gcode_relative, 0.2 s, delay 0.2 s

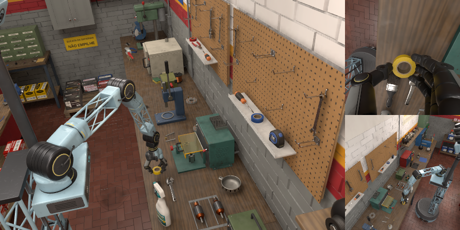R 498 515 71, -1 0 -100, 99 15 -1, 55, tips 0 -36 175, 30 30 177, 0 42 179, -30 27 177. Camera 439 -1030 1476, 11 83 -54, 98 -20 -10

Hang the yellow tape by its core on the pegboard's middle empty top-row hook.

G91 G1 X0.0 Y0.0 Z0.0 A0.0 B0.0 C0.0 S39.4
